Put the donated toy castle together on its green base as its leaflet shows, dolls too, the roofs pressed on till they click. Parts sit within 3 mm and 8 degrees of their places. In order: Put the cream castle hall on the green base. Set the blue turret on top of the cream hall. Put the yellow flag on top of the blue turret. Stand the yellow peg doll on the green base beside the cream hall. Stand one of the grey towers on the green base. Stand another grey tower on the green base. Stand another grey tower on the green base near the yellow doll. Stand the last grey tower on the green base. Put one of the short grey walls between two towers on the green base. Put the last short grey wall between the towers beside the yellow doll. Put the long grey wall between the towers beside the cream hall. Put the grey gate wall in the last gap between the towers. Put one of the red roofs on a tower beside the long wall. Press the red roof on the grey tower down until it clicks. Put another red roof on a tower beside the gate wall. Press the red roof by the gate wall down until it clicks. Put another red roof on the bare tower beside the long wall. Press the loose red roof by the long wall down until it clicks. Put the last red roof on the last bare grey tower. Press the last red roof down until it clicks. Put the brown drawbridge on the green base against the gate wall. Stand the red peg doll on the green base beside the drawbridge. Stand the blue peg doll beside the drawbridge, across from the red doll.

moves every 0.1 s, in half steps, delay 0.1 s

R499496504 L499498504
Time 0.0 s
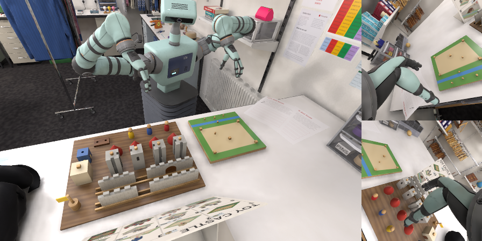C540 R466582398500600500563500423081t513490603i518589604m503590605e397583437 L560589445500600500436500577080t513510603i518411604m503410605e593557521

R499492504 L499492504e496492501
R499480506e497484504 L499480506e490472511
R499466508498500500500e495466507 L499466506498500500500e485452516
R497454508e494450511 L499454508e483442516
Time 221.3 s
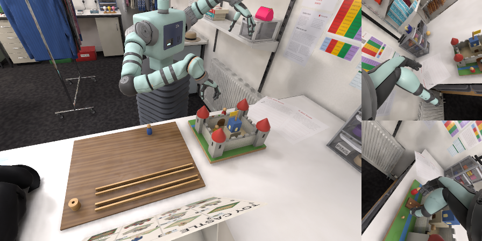C540 R536620435501600499599499515045t513511605i518568606m504568606e444599424 L571553476500600500418500558080t513510603i518411604m503410605e571513563

R394514481502512502500e386484521
R396512475500512502500e390480529
R398514469500514502500e396480537
R400514463500514502500e403482545
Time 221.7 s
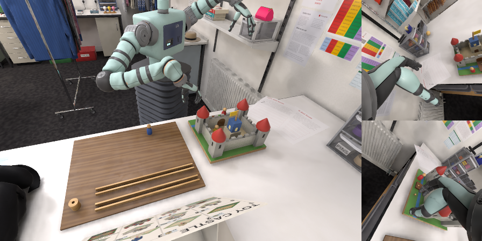C540 R513623430501600500600499505045t513511605i518568606m504568606e419597429 L572553476500600500418500558080t513510603i518411604m503410605e571513563

R403512457500514502500e413488551
R405512451500516502500e425494553
R407512447500516502500e437502553
R411512443500514502500
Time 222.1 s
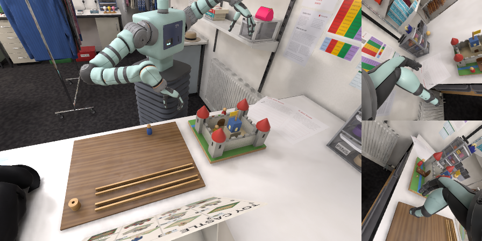C540 R492626421501600500600499494045t513511605i518568606m504568606e400594440 L571553476500600500418500558080t513510603i518411604m503410605e571513563

R415512441498514502500
R423514443498514502500
R439516453498510502500
R454520467500506502500
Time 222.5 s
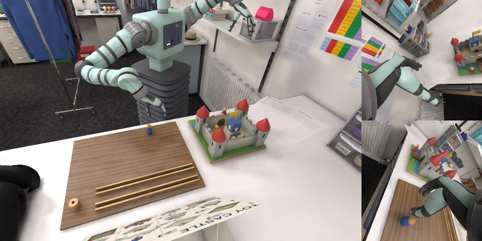C540 R474629408501600500599499483045t513511605i518568606m504568606e391595449 L572553476500600500418500558080t513510603i518411604m503410605e571513563

R474520484e500516512
R492518496
R500508502
R500500504
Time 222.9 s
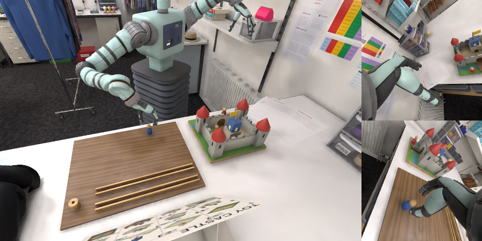C540 R468634403501600501598500481045t513511605i518568606m504568606e390598452 L572553476500600500418500558080t513510603i518411604m503410605e571513563

hold
hold
R498510502t500504500i499497500m500497500
R500524502t500506500i499495500m500495500
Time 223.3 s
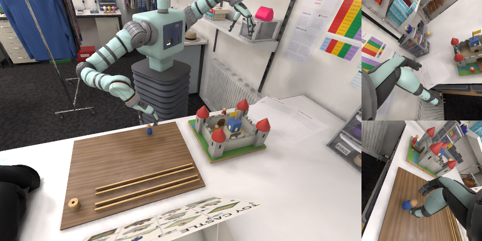C540 R468634403500600500598500481045t513511605i518568606m504568606e390598452 L572553476500600500418500558080t513510603i518411604m503410605e571513563

R500538504t500506500i500495500m500494500
R498546504t500505500i500494500m500494500
R500536504t500504500i500494500m500494500
R500520502498502500500t500504500i500494500m500494500
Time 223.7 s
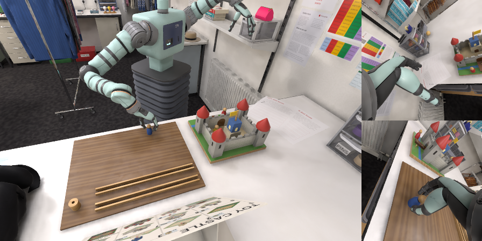C540 R468644403500600500598500481031t513517605i518561606m504561606e391603454 L572553476500600500418500558080t513510603i518411604m503410605e571513563

R500508502t500505500i500494500m500494500
R500500504t500505500i500494500m500494500
Rt500505500i500494500m500494500
Rt500502499i500498499m500499499
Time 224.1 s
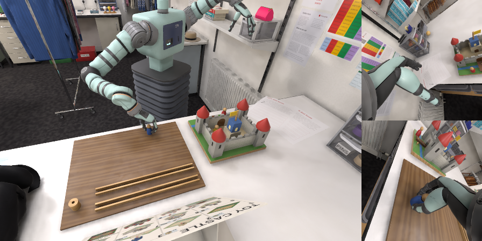C540 R468646403500600500598500480021t513521605i518554606m504554606e392605455 L572553476500600500418500558080t513510603i518411604m503410605e571513563

Rt500506498i500496498m500499498
Rt501509497i500496498m500498498
Rt501508498
Ri500495499
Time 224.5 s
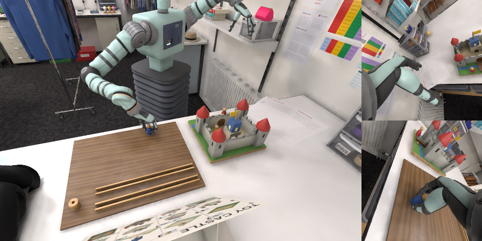C540 R468646403500600500598500480019t513522604i518554605m504554605e392605455 L572553476500600500418500558080t513510603i518411604m503410605e571513563

R500494502
R500484504
R504474506
R518472520
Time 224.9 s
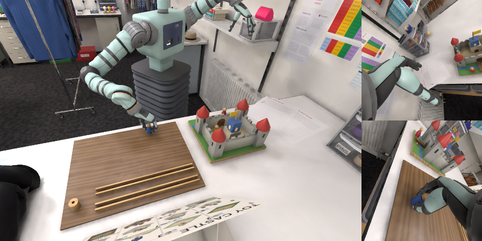C540 R468644403500600500598500480019t513522604i518554605m504554605e392604455 L572553476500600500418500558080t513510603i518411604m503410605e571513563

R536472538e502496492
R553476557e510502490
R567482571500498500500e516506484
R573486575e524510478
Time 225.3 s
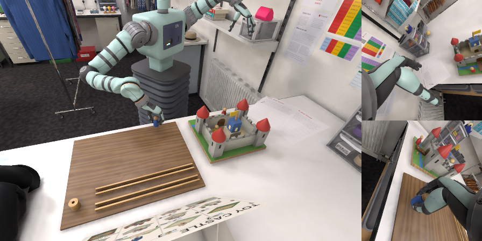C540 R478639412500600499598500480019t513522604i518554605m504554605e392603453 L572553476500600500418500558080t513510603i518411604m503410605e571513563

R575488573e536516472
R583486565e552520465
R591488553e571524457
R598488533e587526453
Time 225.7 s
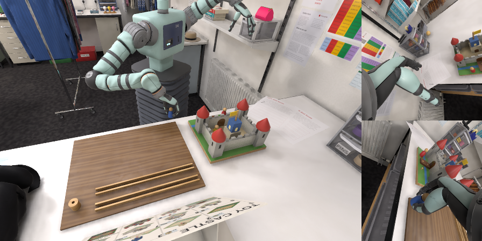C540 R495637427499600499598500481019t513522604i518554605m504554605e400606447 L572553476500600500418500558080t513510603i518411604m503410605e571513563

R602488517e599526453
R604490503e605522459
R602490495e606518469
R596492493e600514479
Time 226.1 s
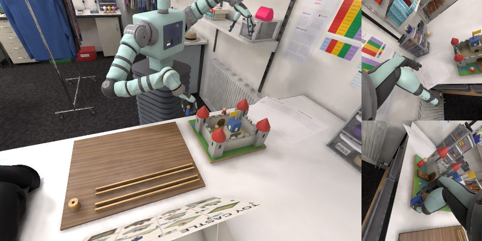C540 R518636429499600500598501481019t513522604i518554605m504554605e422611436 L572553476500600500418500558080t513510603i518411604m503410605e571513563

R586496493e590512489
R566500495
R546506499
R524512500
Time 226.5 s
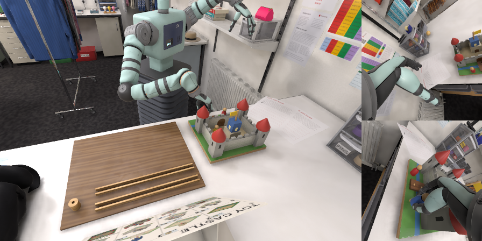C540 R535636427499600500598500481019t513522604i518554605m504554605e441613433 L572553476500600500418500557080t513510603i518411604m503410605e571513563

R506512500
R498508502
hold
hold
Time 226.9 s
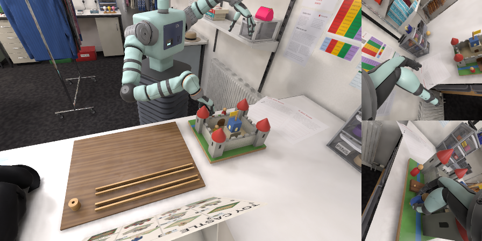C540 R536639427500600500598500481019t513522604i518554605m504554605e443615434 L571553476500600500418500558080t513510603i518411604m503410605e571513563

hold
hold
R500500504
R500504504
R500506504
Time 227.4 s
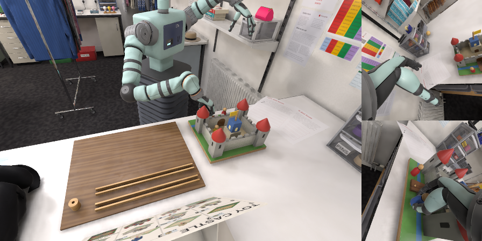C540 R537639427500600500598500481019t513522604i518554605m504554605e443615434 L572553476500600500418500558080t513510603i518411604m503410605e571513563

R500508502
R500508502
R500508502
R498508504
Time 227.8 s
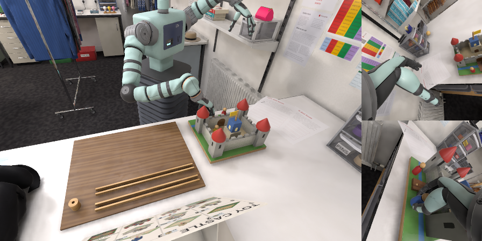C540 R537642427500600500598500481019t513522604i518554605m504554605e443616435 L572553476500600500418500558080t513510603i518411604m503410605e571513563

R498506504
hold
hold
R500496502t501506499m500498500
Rt500502500i500498500m500499500
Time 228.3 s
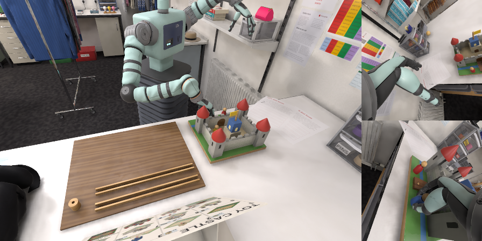C540 R537643427500600500598500481019t513522604i518553605m504554605e443617436 L572553476500600500418500558080t513510603i518411604m503410605e571513563

Rt500499500i500501500m500501500
R498494504
Rt500499500i500502500m500502500
R500490502t500498500i500502500m500503500
R500480502t500496500i500505500m500505500
